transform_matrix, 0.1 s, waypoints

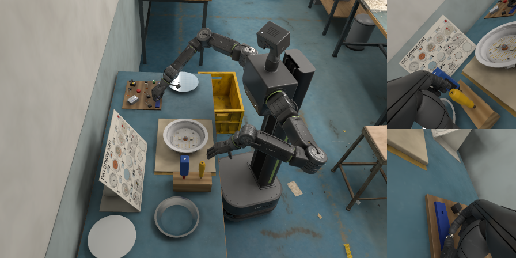R 571 -346 2, 15 -11 -98, 86 51 7, 1, tips 14 28 90, 16 46 92, 6 37 59, -8 34 53, -18 33 48. L 419 332 238, 0 0 -100, -91 42 0, 81, tips 13 10 103, 18 -89 104, 3 -90 105, -11 -90 102, -24 -88 86. Base. Camera 847 1167 1410, -22 -64 -74, -96 28 5
right matrix: -0.490 0.859 0.149 0.571 0.854 0.507 -0.114 -0.346 -0.174 0.072 -0.982 0.002; gripper: 0.001; thumb: 0.014 0.028 0.090; index: 0.016 0.046 0.092; middle: 0.006 0.037 0.059; ring: -0.008 0.034 0.053; little: -0.018 0.033 0.048
left matrix: -0.423 -0.906 0.001 0.419 -0.906 0.423 -0.001 0.332 0.001 -0.001 -1.000 0.238; gripper: 0.081; thumb: 0.013 0.010 0.103; index: 0.018 -0.089 0.104; middle: 0.003 -0.090 0.105; ring: -0.011 -0.090 0.102; little: -0.024 -0.088 0.086
base: 0.000 0.000 0.000

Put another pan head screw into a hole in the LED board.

right matrix: -0.490 0.859 0.150 0.571 0.854 0.507 -0.113 -0.347 -0.173 0.072 -0.982 0.008; thumb: 0.014 0.030 0.090; index: 0.016 0.044 0.091; middle: 0.005 0.037 0.060; ring: -0.008 0.033 0.054
left matrix: -0.423 -0.906 0.001 0.419 -0.906 0.423 -0.002 0.333 0.001 -0.002 -1.000 0.238
base: 0.001 0.000 0.001
